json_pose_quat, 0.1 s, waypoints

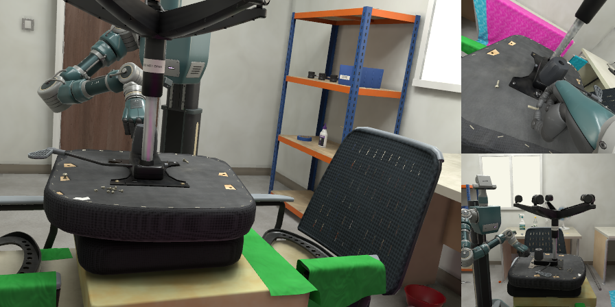R 372 145 856, -8 17 -98, 84 55 2, 0, tips 17 36 106, 19 56 108, 7 44 67, -10 42 59, -22 41 53. Camera 1526 888 1144, -91 -37 -21, -40 91 11
{"arm": {"position": [0.372, 0.145, 0.856], "rotation": [0.077, -0.472, -0.877, -0.055], "gripper": 0.000, "thumb": [0.017, 0.036, 0.106], "index": [0.019, 0.056, 0.108], "middle": [0.007, 0.044, 0.067], "ring": [-0.010, 0.042, 0.059], "little": [-0.022, 0.041, 0.053]}}

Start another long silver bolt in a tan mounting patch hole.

{"arm": {"position": [0.393, 0.115, 0.870], "rotation": [0.000, -0.406, -0.912, -0.053], "thumb": [0.018, 0.038, 0.105], "index": [0.019, 0.053, 0.106], "middle": [0.007, 0.044, 0.066], "ring": [-0.010, 0.041, 0.059], "little": [-0.021, 0.041, 0.053]}}
